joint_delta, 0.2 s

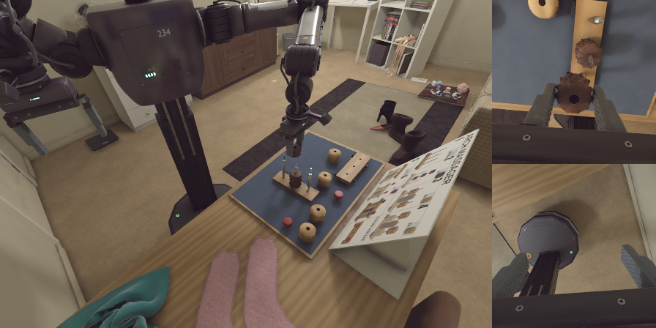R joints -12 133 37 127 -75 44 152, 367 -248 397, 0 0 -100, 0 -100 0, 110. L joints 100 66 -111 112 -78 0 -24, 419 308 167, -1 0 -100, 35 -94 0, 43. Torso joints 775. Base. Camera 901 -57 662, -68 26 -68, 43 90 -9

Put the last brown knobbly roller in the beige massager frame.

R502501501499499503500500 L558435420451545536508490 T498 B500500500
